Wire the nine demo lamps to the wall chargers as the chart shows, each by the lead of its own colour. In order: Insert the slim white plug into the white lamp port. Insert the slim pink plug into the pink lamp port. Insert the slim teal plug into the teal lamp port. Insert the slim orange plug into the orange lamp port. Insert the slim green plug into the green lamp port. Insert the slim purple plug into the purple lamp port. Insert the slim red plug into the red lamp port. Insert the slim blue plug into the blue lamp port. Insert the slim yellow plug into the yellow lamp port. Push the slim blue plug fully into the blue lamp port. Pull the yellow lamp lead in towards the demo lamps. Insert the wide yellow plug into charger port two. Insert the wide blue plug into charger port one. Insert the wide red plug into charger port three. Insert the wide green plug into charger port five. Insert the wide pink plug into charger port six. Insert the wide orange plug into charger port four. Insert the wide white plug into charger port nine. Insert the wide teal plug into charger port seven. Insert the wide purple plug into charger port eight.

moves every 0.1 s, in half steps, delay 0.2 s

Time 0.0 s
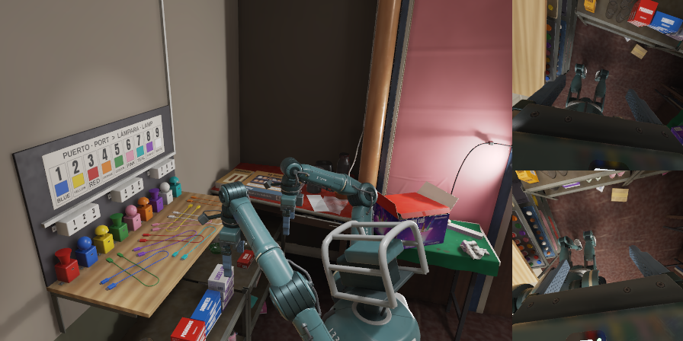C520 R529655520499600500525500597110e596631534 L484651458500600500524500597110e519632404

hold
R500496500 L500496500
R500488500e500488500 L500488500e500488500
R500478500e500476500 L500478500e500474497
R500468500e501466501 L500468500e500464497
R500458500e500460500 L500458500e500462503
R500448500e497456497 L500448500e508458511
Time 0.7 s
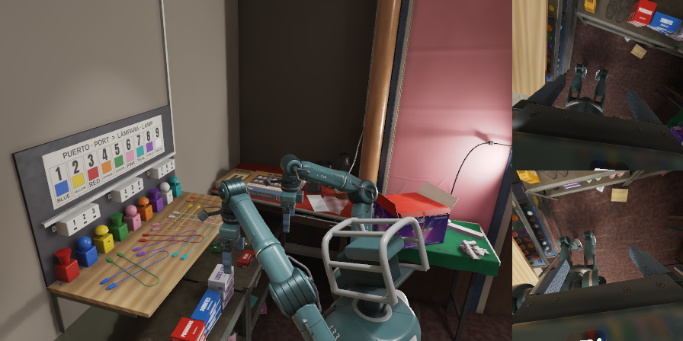C520 R529651520499600500525500597110e596629534 L484647458500600500524500597110e519630404

R500450500e497456497 L500450500e511456512
R500456500e499458499 L500456500e504458504
R500460500e500460500 L500460500e501458501
R500460500e500460500 L500460500e501458501
R500458500e500458500 L500458500e506458503
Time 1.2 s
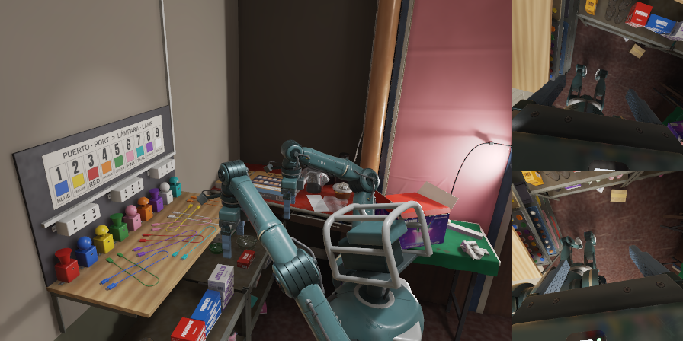C520 R529638520499600500525500597110e595617534 L484634458500600500524500597110e521618406

R500460500e500460500 L500460500e499460499
R500460500e500460500 L500460500e500460500
R500462500e501460501 L499462501e499460499
R500460500e501458501 L500460500e499458499
R500460500e500458500 L500458500e499458499
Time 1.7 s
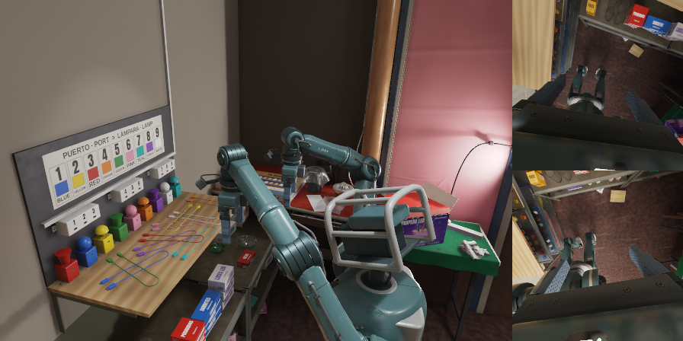C520 R529627520499600500525500597110e595606534 L484623458500600500524500597110e521607406

R500458500e500458500 L500456500e503458503
R500458500e500458500 L500460500e499458499
R500460500e500458500 L500460500e496460496
R500460500e500458500 L500460500e499460499
R500460500e500460500 L500460500e500460500
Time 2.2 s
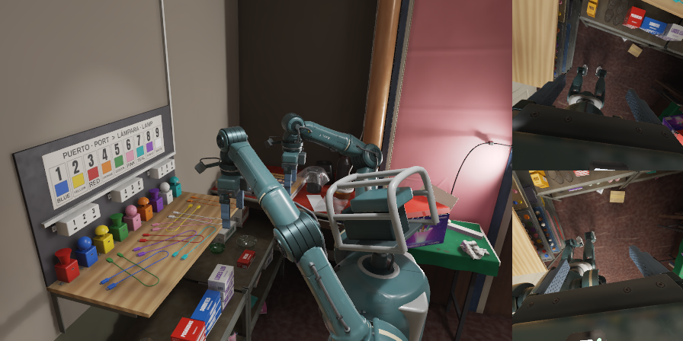C520 R529616520499600500525500597110e595595534 L484612458500600500524500597110e521596406

R500462500e500460500 L500462500e494462497
R500468500e503462503 L500468500e489462488
R500480500e503470506 L500480500e492468489
R500492500 L500490500e497482494
hold
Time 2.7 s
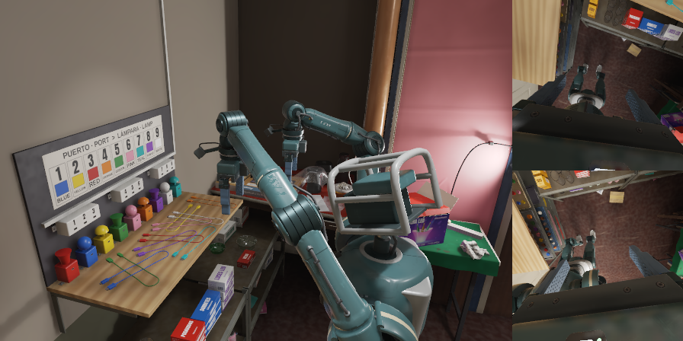C520 R529606520499600500525500597110e596584534 L484602458500600500524500597110e520585404

L500498500
hold
hold
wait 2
L499502504503498500500
L497502508507494499500
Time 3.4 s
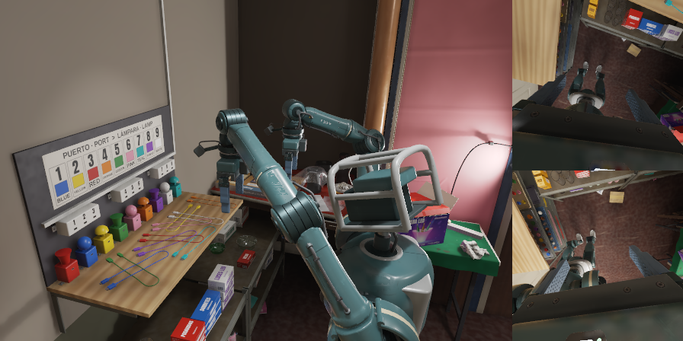C520 R529606520499600500525500597110e596583534 L484602458500600500524500597110e519583404

L496504513511492497500
L495504518516488496500
L494506523520484495500
L494504528524482493500
L492502532527478491500
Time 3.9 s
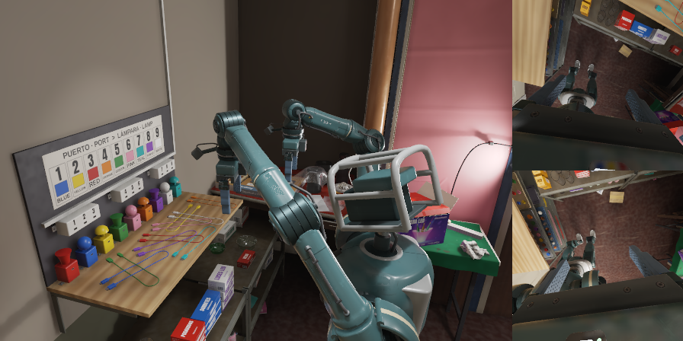C520 R529606520499600500525500597110e596582534 L483603462502599510517490598110e518583402

L495500535530474488500
L495496538534472484500
L498490541537468478500
L496484542540464473500
L496476542540460467500
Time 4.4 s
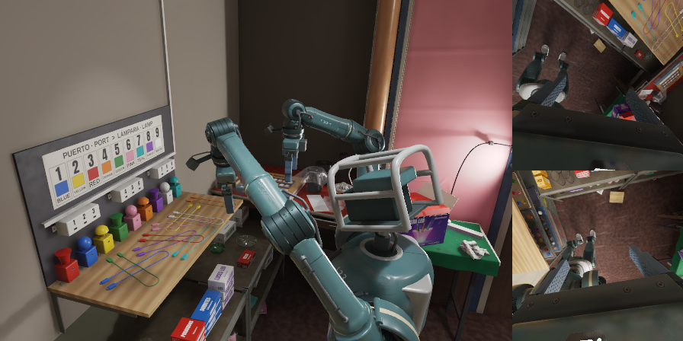C520 R529606520499600500525500597110e596582534 L481603471507592538491463592110e514584394

L496468540542458460500e488504459
L496460537545456454500
L492452530546454447500
L487444524548454437500
L480438514547454430500
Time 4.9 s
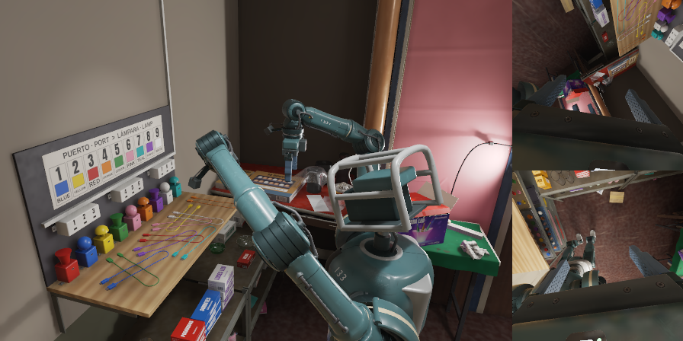C520 R529606520499600500525500597110e596582534 L480595482514566574442444560110e510585384

L473434504547454425500
L466432491548456418500
L457436478548458412500e484526440
L447440465548460409500e487528440
L440448452550462405500e490528440
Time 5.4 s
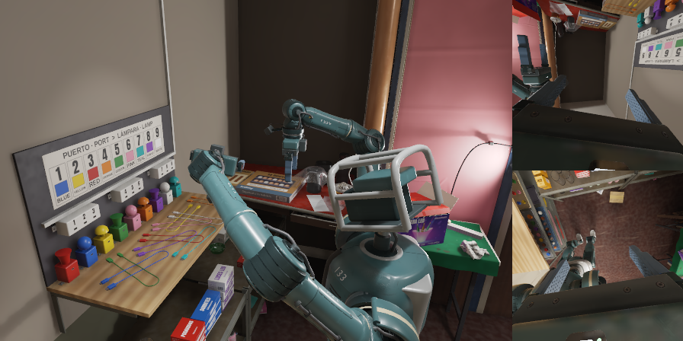C520 R529606520499600500525500597110e596582534 L473578483505518598401488507110e507589369

L433462439553464402500
L431476428553468402500
L427492418553470402500
L428510411556470402500e500536445
L433528404557468406500e504536446
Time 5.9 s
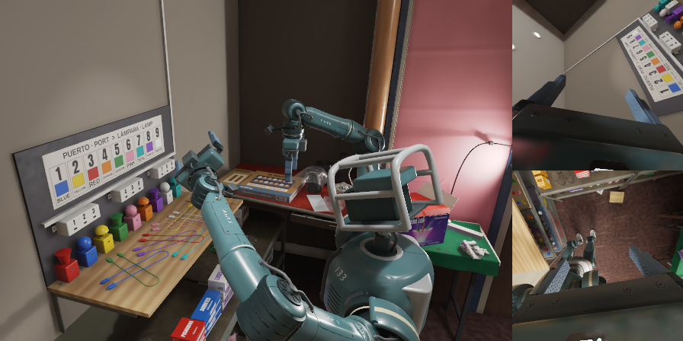C520 R529606520499600500525500597110e596582535 L456567468469481593432573493110e505596353

L438542398557468409500e507536449
L445558397557468412500e508536451
L455574396557468418500e511534454
L468582395557466423500e514534454
L481590396552462427500e515532458
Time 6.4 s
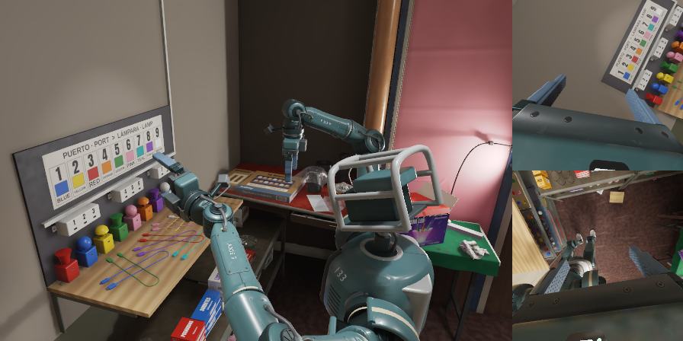C520 R529606520499600500525500597110e596583534 L440579441427482566507594533110e506606339

L492596399549462433500e516532462
L503598402546460439500
L515596406542458446500
L524594410538458450500
L530588416533460457500
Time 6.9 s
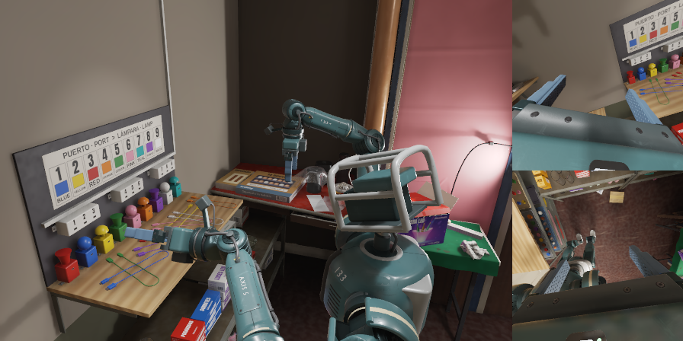C520 R529606520499600500525500597110e596583534 L438604413407511534535550579110e510616327

L536582421529460461500
L540576429526460467500
L542568434522462471500
L541558441517466475500
L538550447513470479500
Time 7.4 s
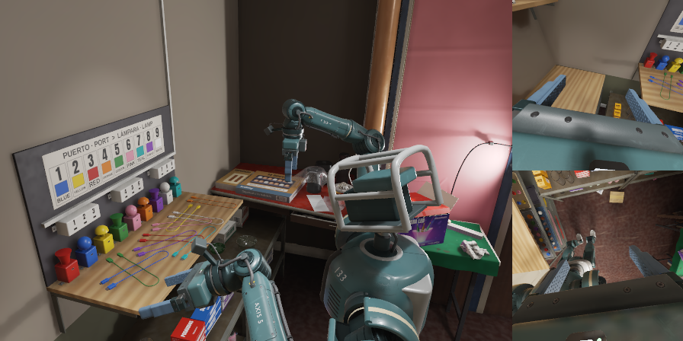C520 R529606520499600500525500597110e596583534 L448627392409540507513513598110e515624319

L535542455510472485500
L532534461509476486500
L526526469506480489500
L522520476504484493500
L514514483503490494500
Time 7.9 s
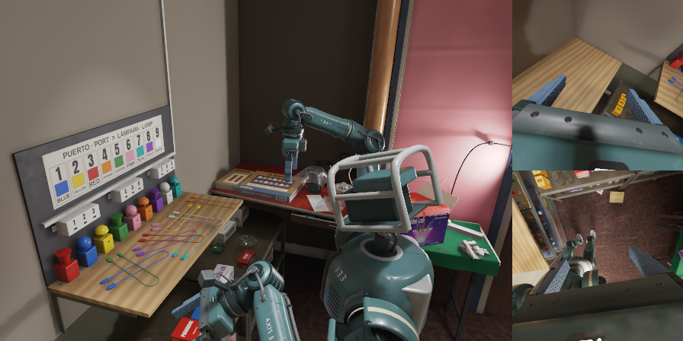C520 R529606520499600500525500597110e596583534 L458639379417555490488501599110e519628315

L507508490
L503502497
L501500501500498500500
hold
L499500501
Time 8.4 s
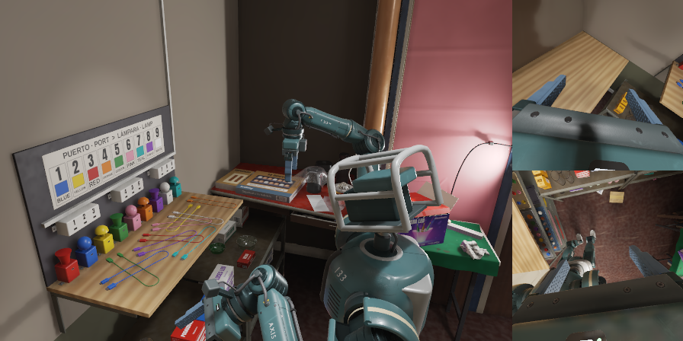C520 R529606520499600500525500597110e596583534 L461641376420558485482500598110e521630314

hold
hold
B501499498
B503497494
B507494489
B510490483
